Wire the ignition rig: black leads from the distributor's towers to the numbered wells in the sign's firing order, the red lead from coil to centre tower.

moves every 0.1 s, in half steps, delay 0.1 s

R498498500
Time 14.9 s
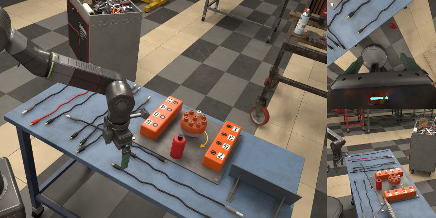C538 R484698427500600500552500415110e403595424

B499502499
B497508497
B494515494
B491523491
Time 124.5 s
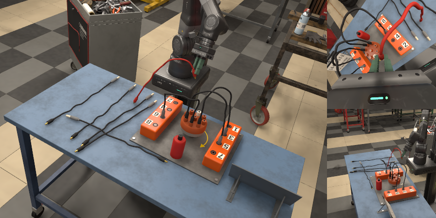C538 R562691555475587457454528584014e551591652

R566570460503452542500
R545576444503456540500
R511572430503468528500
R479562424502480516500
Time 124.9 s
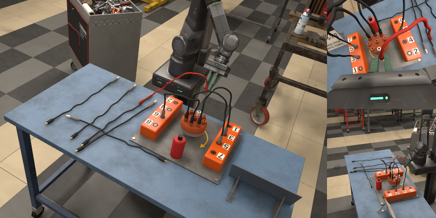C538 R577706546466579449423508563014e568592628

R454546423
R447532428502496502500
R450518442
R461508459
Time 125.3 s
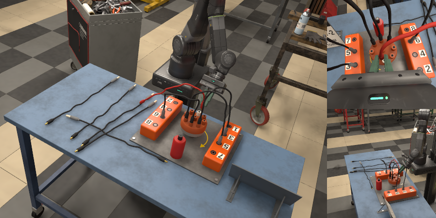C538 R571716529466577447417502556014e573597609

R477502479
hold
R498500500
hold
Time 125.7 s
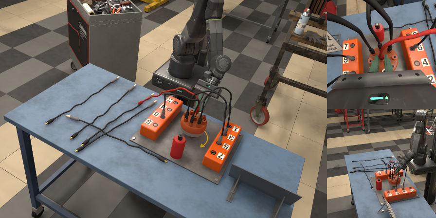C538 R566718523466578447417502556014e571598604

hold
hold
R496498502
R494498503
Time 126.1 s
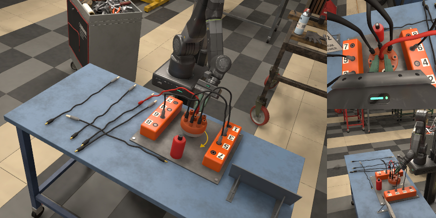C538 R566718523466577447417502556014e571598604

hold
hold
hold
R500504502
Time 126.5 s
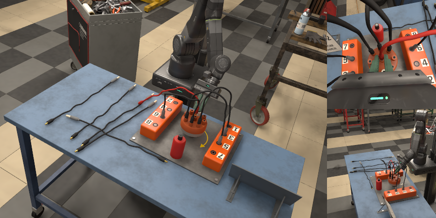C538 R565718523466577447417502556014e571598604

R500510502
R500512502
R498512502
R498514502
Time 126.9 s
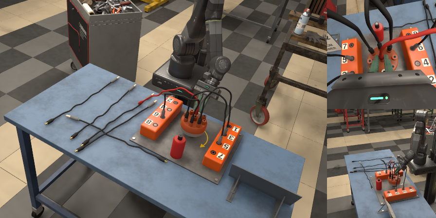C538 R566719523466577447417502556014e571599603

R498512502
R498506500498500498500
R498504500500500498500
R498504500
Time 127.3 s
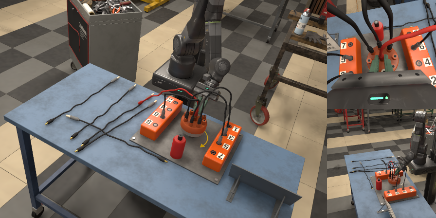C538 R566721524466577446417502556014e571600600

hold
hold
R498510500
R498518500
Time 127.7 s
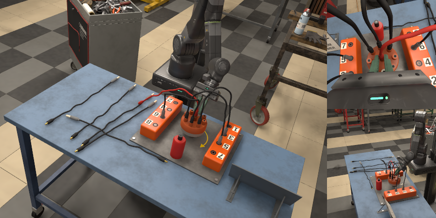C538 R566721524466577446417502556014e571600601

R498522500
R498522500
R498526500
R498530500
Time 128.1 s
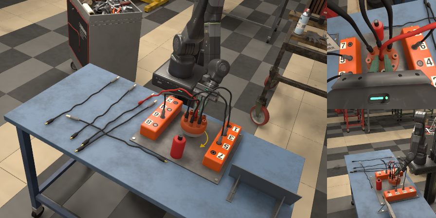C538 R566723524465576445417503556014e571600599

hold
hold
R498520500
R498512500
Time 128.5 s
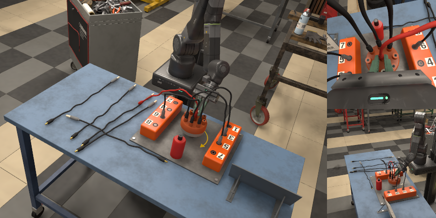C538 R566724524465576445417503556014e571601597

R498504500506500497511
R498502500
hold
hold
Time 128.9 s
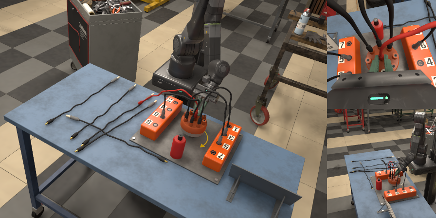C538 R566724524465577446417502556018e572601598

hold
hold
hold
hold
R508480513
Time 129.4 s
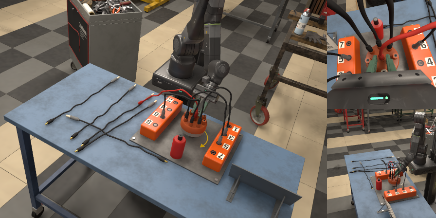C538 R565724524466577447417502556025e571601598

R517458526
R521442540
R520434548502496502522
R506432552511488507500
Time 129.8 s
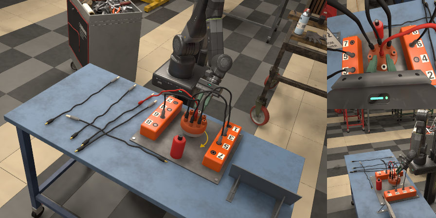C538 R569717528466577447417502556025e571597608

R489436554519480510540
R468448550525476509500
R449462545529474508500
R438474538531472506500
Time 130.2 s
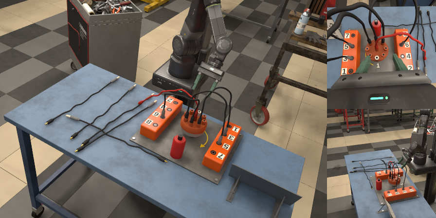C538 R567703540469582452411491544065e564591629

R432482535531472506500
R423488532533472506500
R419494528533472504500
R415498527530470500500
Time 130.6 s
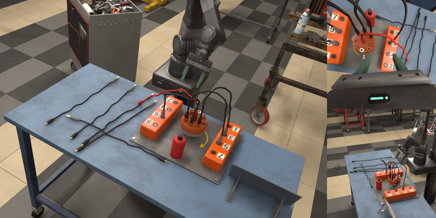C538 R552698547474590466404480520065e558590639

R413502527530468498500
R413508527530466498500
R415514527528464497500
R417522526527460493500
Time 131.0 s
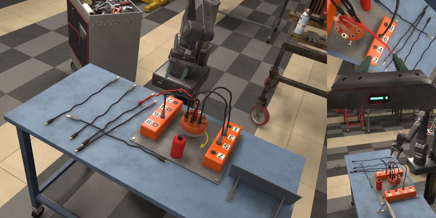C538 R534699553482597482402480491065e557590639

R419528526525454491500
R423538528525452489500
R425548529524450485500
R427558531520450483500
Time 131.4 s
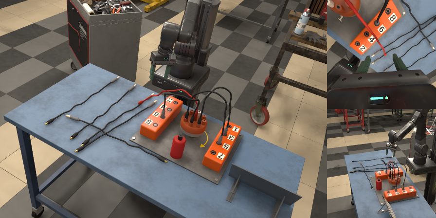C538 R517705559493600496410492456065e553591628

R434566534516450482500
R446570535512456480500
R460572533508466483500
R479564525505478489500
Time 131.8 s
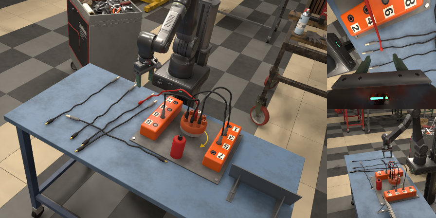C538 R503719566507599509432511427065e541596611

R494550517501488496500
R501526508
hold
hold
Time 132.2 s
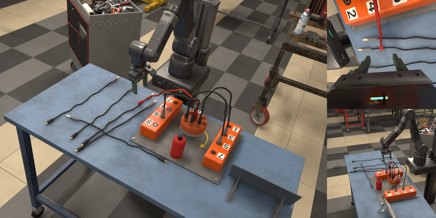C538 R500730569512599512441516421065e535600603

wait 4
R502500502
hold
hold
hold
R504520503500500500488
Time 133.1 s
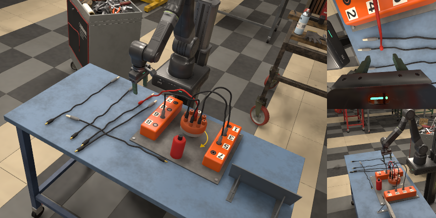C538 R500730569511599512441516421065e535600603

R507544507500498498473
R507560509
R507566509498498500463
R507564511
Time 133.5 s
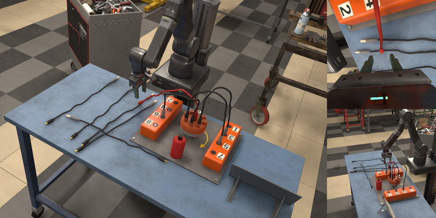C538 R501740571512599512442517420037e532603597

R507556509
R507544507500500498500
R504530503
R502514504
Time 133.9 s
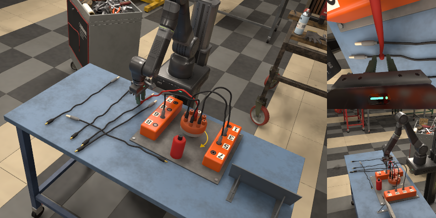C538 R503752572513598512443517420028e527609589

R502504502498500502472
R502500502
R502500502500500500500
hold
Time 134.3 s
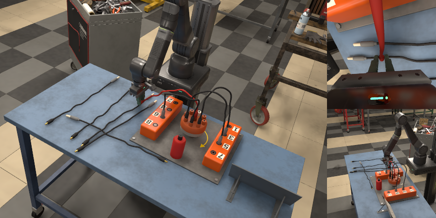C538 R503753572512599511443516420015e526610587

hold
hold
R500474502
R500446500
R500416500502498498500
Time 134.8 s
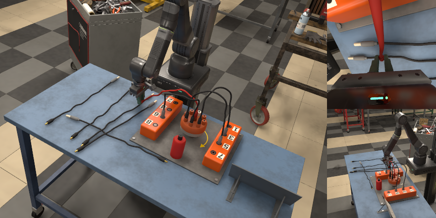C538 R503751572512599511443516420014e527609589

R500398500504494498500
R502388502503492496500
R504384501505490493500
R507384491505486491500
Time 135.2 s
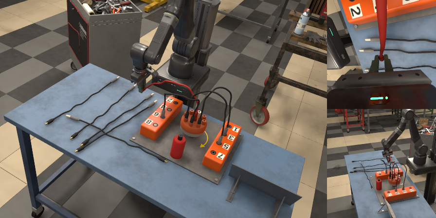C538 R503730572514598513446518418014e535599604

R509386477504484487500
R515392460502482486500
R517400443498480484500
R521416425496478482500
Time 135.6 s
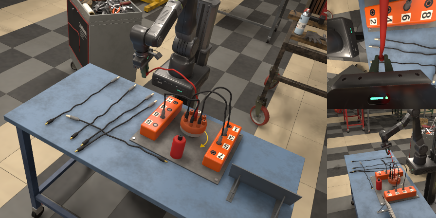C538 R505706567519597518457524413014e542595614

R523430410494478481500
R524450398493480479500
R525466392491480477500
R526482388489482477500
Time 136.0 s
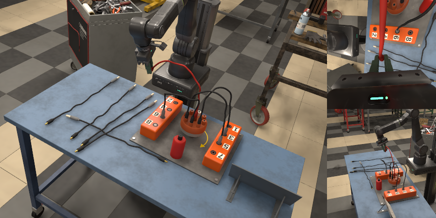C538 R509690549529594518475526407014e541597608

R526494386487484479500
R531506389487484479500
R537516393487482477500
R544524400487482479500
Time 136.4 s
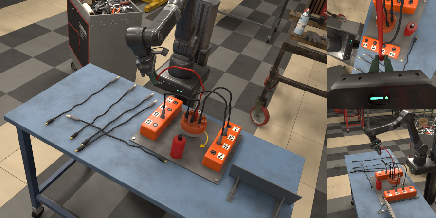C538 R515688524542589516492521402014e537605591

R547530408485484480500
R554538419485486480500
R559546426486486482500
R567556435488488483500
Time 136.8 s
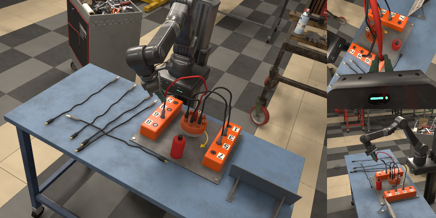C538 R526694503553583514508512401014e535617575

R568564445488490483500
R566568460490492487500
R558568477493494491500
R543558493495498495500
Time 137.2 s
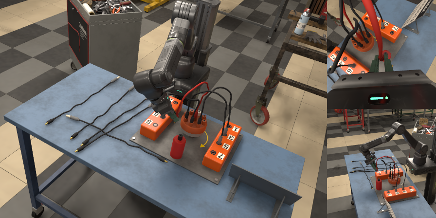C538 R540708491562578513518502402014e538626564

R528544501
R515524504498500500500
hold
hold
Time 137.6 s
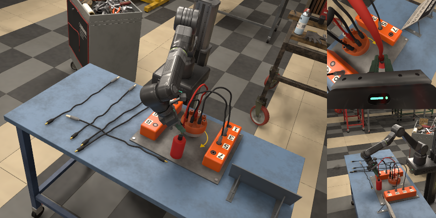C538 R548718490563576512519500402014e540629561

hold
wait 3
R499498504
hold
hold
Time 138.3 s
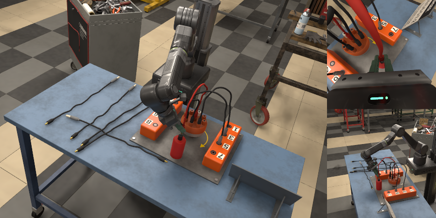C538 R547718490563577512519499402014e540629561

hold
R500502502
R500508502502500500500
R500510502
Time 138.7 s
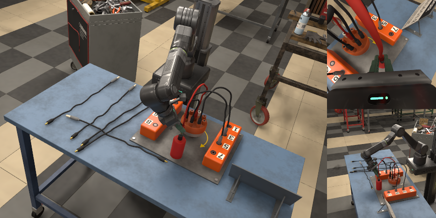C538 R547719490563576512519500402014e540629561

R500510502
R500510502
R500512502
hold
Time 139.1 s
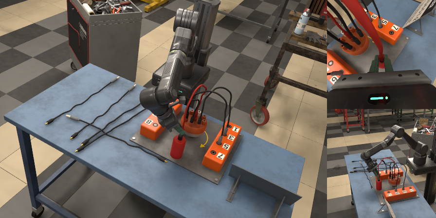C538 R547721490563576512519500402014e539631560

hold
hold
R500510504
R500516504
R500520504
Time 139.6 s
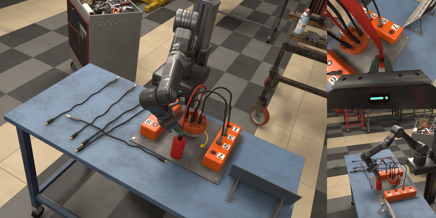C538 R547723490564576512519500402014e539631559

R500520504
R500524504
R500522504
hold
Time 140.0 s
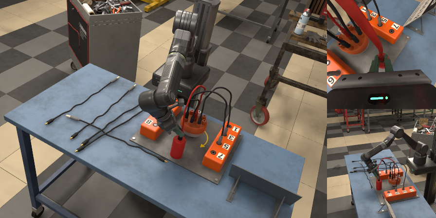C538 R547724490564576512519499402014e539633558

hold
R502510504
R502502504500500504511
R502500504
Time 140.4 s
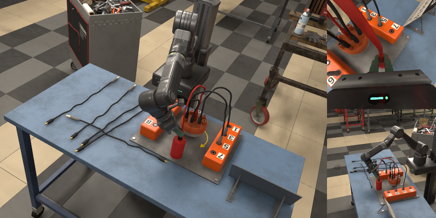C538 R547724490564576512519500402014e539633558

R500500504500500502500
hold
hold
hold
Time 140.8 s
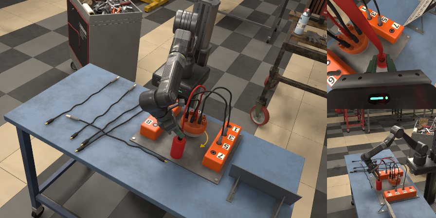C538 R547724490563576512519500402025e539632559

hold
R500498502
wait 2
R484480498
R467460496
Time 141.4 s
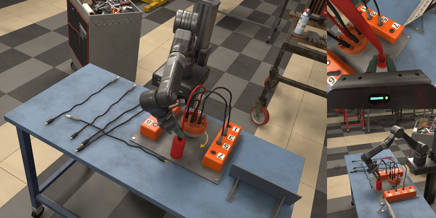C538 R547724490563577512519500402025e539632559

R453444496502504498500
R445438495505510493513
R434436500514524482500
R426440507524538469521
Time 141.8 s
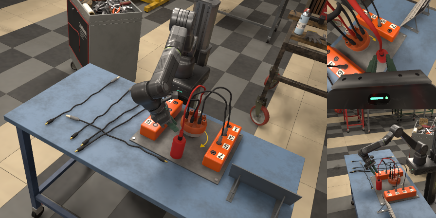C538 R538713488565575511515502401025e534631560

R423448514530544462500
R424458518531544460500
R426470521533544460500
R428480521535544459500
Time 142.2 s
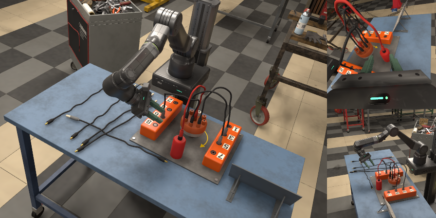C538 R521702490584554502487522403046e519635563

R428484521535544457500
R428490523535542455500
R427492525535540455500
R424494523535538453500
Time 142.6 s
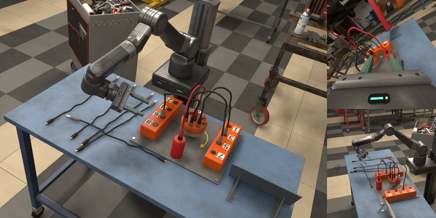C538 R505699494595527483470554421046e504639569

R422494524535538453500
R420494522535536453500
R420494522535536453500
R418496520537536453500
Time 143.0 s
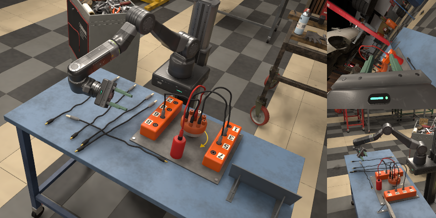C538 R487697499591502459475582448046e491643577

R418494518537536453500
R417496516537536455500
R417498516537536455500
R419500516537538455500
